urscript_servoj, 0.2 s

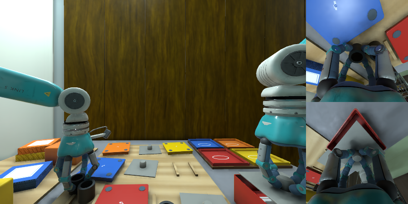R joints 115 67 -119 122 -77 57 66, 393 -251 95, 1 -1 -100, -100 0 -1, 18, tips 0 -15 122, 16 0 123, 0 16 122, -15 0 122. L joints 86 53 -88 97 -88 73 -24, 485 205 35, 0 -1 -100, 9 -100 1, 31, tips 0 22 122, 22 0 122, 0 -23 123, -22 0 122. Torso joints 382. Base. Head 0 0. Camera 168 0 246, 100 0 0, 0 -100 0
servoj([2.0140, 1.1648, -2.0759, 2.1331, -1.3412, 1.0026, 1.1551]) # right
rq_move(219) # right
set_thumb([0.000, -0.015, 0.122]) # right
set_index([0.016, 0.000, 0.123]) # right
set_middle([0.000, 0.016, 0.122]) # right
set_ring([-0.015, 0.000, 0.122]) # right
servoj([1.4937, 0.9209, -1.5382, 1.6882, -1.5281, 1.2692, -0.4262]) # left
rq_move(192) # left
set_thumb([0.000, 0.022, 0.122]) # left
set_index([0.022, 0.000, 0.122]) # left
set_middle([0.000, -0.023, 0.123]) # left
set_ring([-0.022, 0.000, 0.122]) # left
set_torso([0.382])
set_base([0.000, 0.000, 0.0000])
set_head([0.0011, 0.0016])

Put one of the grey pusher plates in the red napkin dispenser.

servoj([2.0000, 1.1668, -2.0802, 2.1264, -1.3551, 0.9903, 1.1538]) # right
rq_move(249) # right
set_thumb([0.000, 0.002, 0.112]) # right
set_index([-0.011, 0.000, 0.105]) # right
set_middle([0.001, -0.010, 0.105]) # right
set_ring([0.010, 0.001, 0.106]) # right
rq_move(221) # left
set_thumb([0.000, 0.007, 0.115]) # left
set_index([0.000, 0.001, 0.111]) # left
set_middle([0.000, 0.000, 0.111]) # left
set_ring([0.000, 0.001, 0.110]) # left
